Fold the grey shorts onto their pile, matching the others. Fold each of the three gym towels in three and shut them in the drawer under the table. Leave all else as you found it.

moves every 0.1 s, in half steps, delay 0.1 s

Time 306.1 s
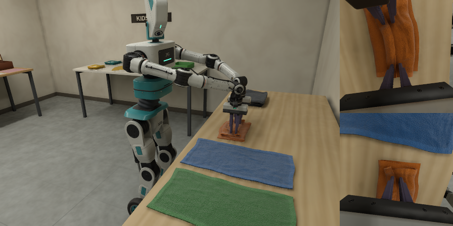C521 R584651561500600501409500542017e511566552 L599652596500600500410501543017e567564661

R500502500497500497500 L500504500499500498500
R502502499495500493500 L500506500497500493500
R502504499496500489500 L500506500496500489500
R500504500495500487500 L501504502495500487500
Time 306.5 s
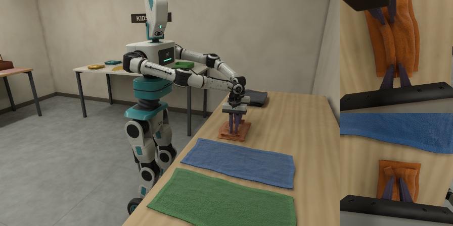C521 R584652561505600498409506542017e509565548 L599652596505600498410506543017e568563664

R500502500495500487500 L500504500493500488500
R500502500496500489500 L500504500494500490500
R500504500496500491500 L500504500496500491500
L500506500
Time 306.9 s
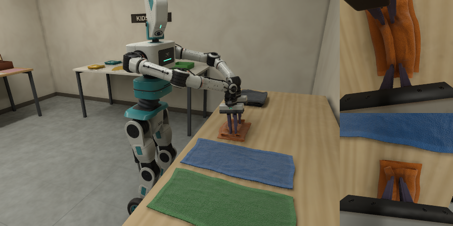C521 R584652561514599494410515542017e506564542 L599652596514599494411515542017e570561669

hold
R500506500
hold
L500508500
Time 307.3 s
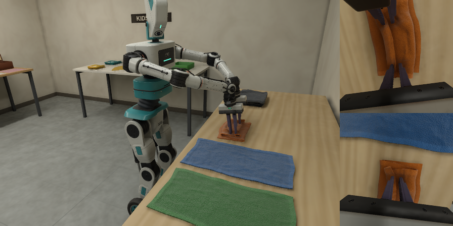C521 R584652561515599494411516542017e506564541 L599652596515599494411516542017e570561669

hold
R500506500
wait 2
R500506500501500502517 L500506500499500503518
R500506500501500504500 L500506500501500504500
R500506500502500506500 L501508502502500506500
R500506500503500507500 L500508500502500506500
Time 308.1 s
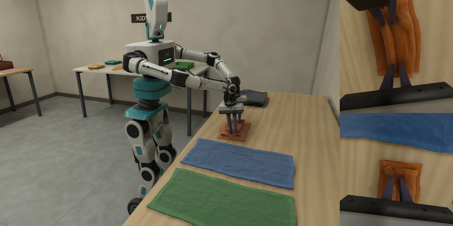C521 R584652561514599494410515542017e506564542 L599652596513599494411515542020e570562669

R498506501503500507500 L498508501503500507500
hold
hold
hold
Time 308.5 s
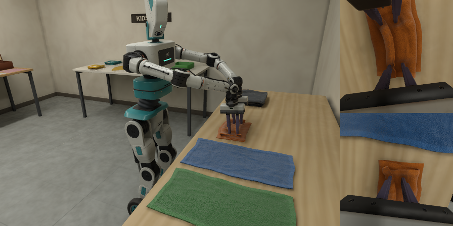C521 R584652561510599496410511542034e508565544 L599652596510599495410511542034e569562667

R498506501501500502521 L499506503501500502521
R498506501501500504500
R498506501502500506500 L498506501503500503500
R498506501502500506500 L498508501504500505500
hold
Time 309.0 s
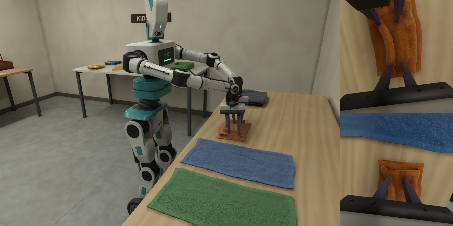C521 R584652561509600496410510542054e508565545 L599652596509600496410510542034e569562666

hold
hold
hold
hold
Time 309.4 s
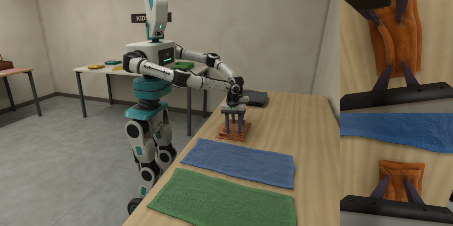C521 R584652561508600497410509542054e508565546 L599652596508600497410508542055e569563665

hold
hold
R500506500501500504514
R502506499
R504506499502500506500
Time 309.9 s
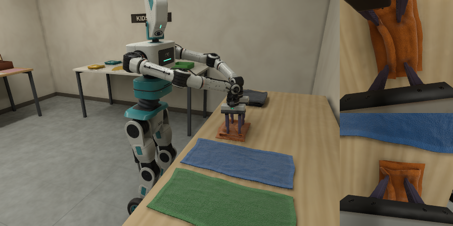C521 R584652561507600497410507542054e509565547 L599652596507600497410508542055e569563665

R507506497502500506500
R504506499502500506500
R502506499
hold
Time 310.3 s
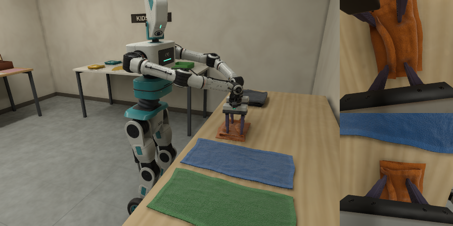C521 R585652560503600499410504542068e511566552 L599652596507600497410508542055e569563665

hold
R502506499500500500514
R506506498
R507506497501500502500
R507506495501500504500
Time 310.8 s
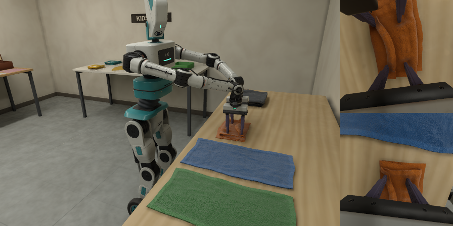C521 R586652560504600498410504542075e511566552 L599652596507600497410508542055e569563665

R506506498501500504500 L499506503
R504506499
hold
R502504499
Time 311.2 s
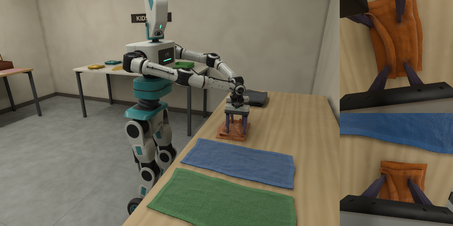C521 R587653560501600499409502543081e513567558 L599652596507600497410508543055e569563665

hold
hold
R500492500 L499496503501500502500
R500480500502500499500 L499486503
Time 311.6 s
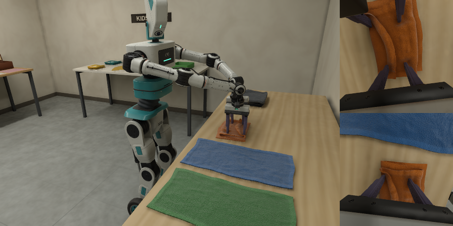C521 R587652560501600499409502542081e513567558 L599652596507600497410508543055e569563665

R502472499 L500480500501500504500
R500470500 L500476500
R500474500 L500478500501500504500
R500480500 L500484500
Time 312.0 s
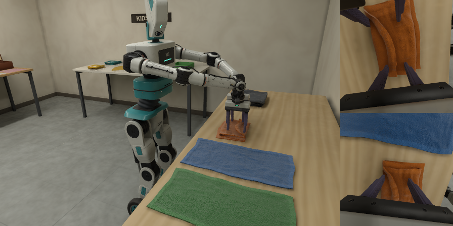C521 R587646560502600500409502542082e512563553 L599647597504600498410505543055e569560665

R501488502 L499490498501500504500
R498494501 L500494500
R498498501
hold
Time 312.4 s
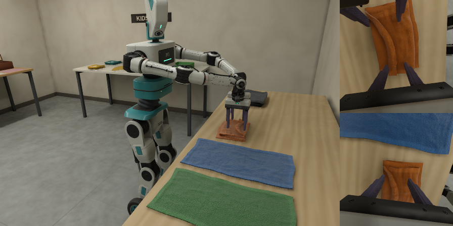C521 R587644560502600500410502543082e512562552 L599646596503600499410503543055e569560664

hold
R497498508501500502460 L496496506501500502460
R492496514499500503460 L491494514501500504460
R489496517499500503460 L488496518500500504460
R489500515501500502460 L484502519
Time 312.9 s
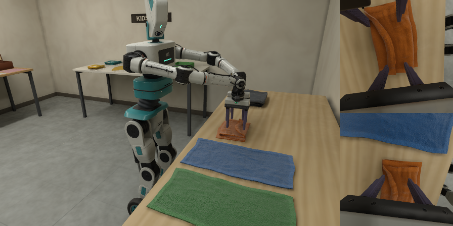C521 R586644561501600500409501542079e512562553 L598645598502600499410502543055e570559666

R492502514501500502460 L487504516501500502500
R494504511500500500466 L492504512503500501468
R497508508 L497506508
R498514501 L498510505
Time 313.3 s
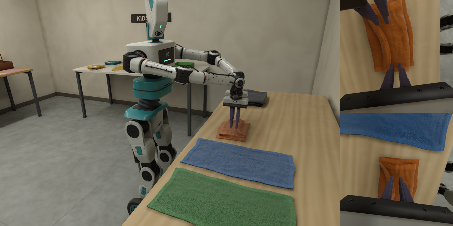C521 R584644564500600500410500543005e511562551 L595646601500600500410500543015e571559670

R498520501 L499516503
R498522501 L501518502
R498524501 L500518500
R500524500 L500518500
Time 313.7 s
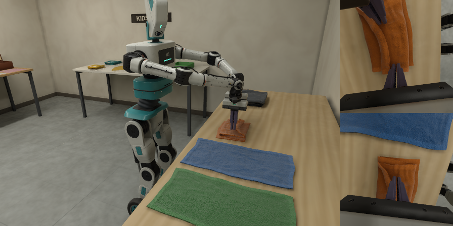C521 R584648565500600500410500543005e511564552 L595648602500600500410500543005e571560670

R501516502 L498512501
hold
L500500500500500500497
hold
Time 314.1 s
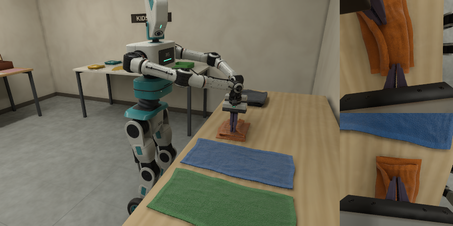C521 R584651565500600500409500543005e512566553 L595651602500600500410500543005e570562670

hold
L500500500500500500509
hold
hold
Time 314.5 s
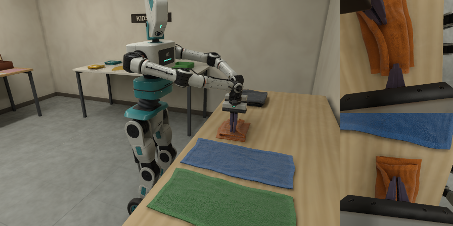C521 R584651565500600500409500543005e511566553 L595651602500600500410500543000e570562670

hold
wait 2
R500502500 L500502500
R500504500 L500504500
hold
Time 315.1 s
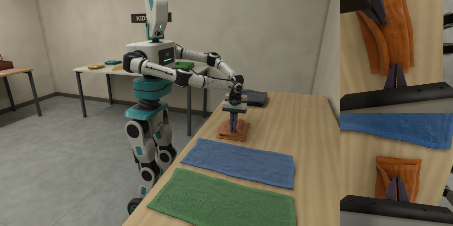C521 R584651565500600500410500543005e511566553 L595651602500600500410500543004e570562669

R500502500500500500497
R500502500 L500502500
R500504500 L502504499
R500504500500500500509 L502506499
R500504500 L500504500
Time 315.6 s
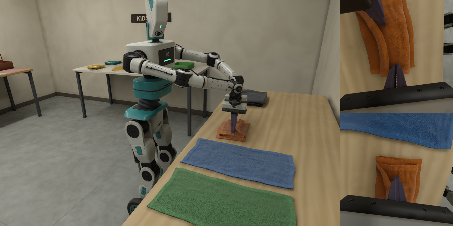C521 R584652565500600500410500543000e512567553 L595652602500600500410500543004e570563669

R500504500
L500504500
R500504500
hold
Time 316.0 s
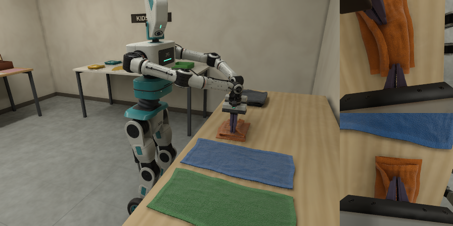C521 R584652565500600500410500543004e512567554 L595652602500600500410500543004e570563669

hold
L500504500
R500504500
L500504500
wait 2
R500502500500500500516 L500504500500500500516
R500504500 L500504500499500498500
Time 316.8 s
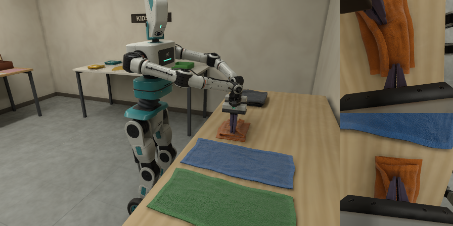C521 R584653565500600500410500543004e511567554 L595653602500600500410500543004e570563669

R500504500499500498500 L500506500497500497500
R500504500499500496500 L500506500497500497500
R500504500499500496500 L499506503499500496500
hold
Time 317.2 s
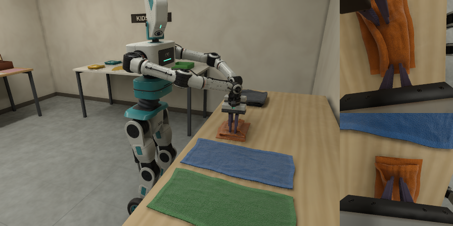C521 R584653565502600499410502543019e511567552 L595653602502600498410503543019e570563671

hold
R500506500500500500521 L500504500501500502521
R502506499 L500506500
R504504499 L502506499
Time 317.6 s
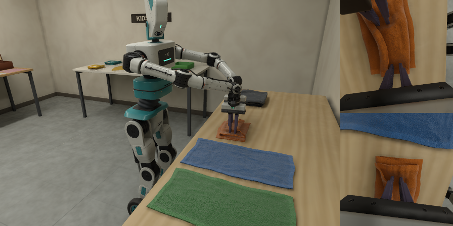C521 R584653565503600498410503542019e511567551 L595653602503600498410504543028e571563671

L502506499
hold
hold
hold
